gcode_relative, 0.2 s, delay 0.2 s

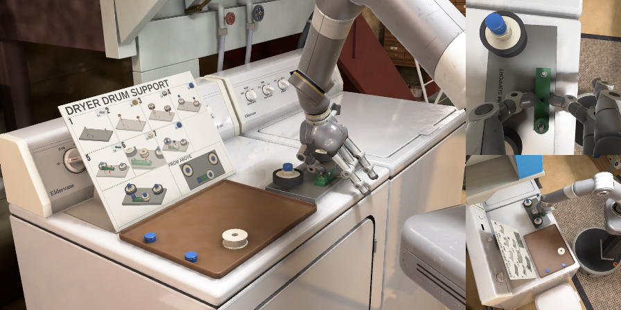R 657 -17 26, 18 -32 -93, -85 -53 2, 20, tips 0 -24 159, 30 99 175, 0 19 161, -30 106 172. Camera -501 694 579, 88 -34 -35, -37 -93 -3

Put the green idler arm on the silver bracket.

G91 G1 X-0.1 Y0.3 Z10.7 A0.0 B0.0 C1.0 S40.3
M100 (thumb) 0.0 -8.7 -0.1
M100 (index) 0.0 12.2 -8.1
M100 (middle) 0.0 9.6 0.1
M100 (ring) 0.0 6.8 -5.8
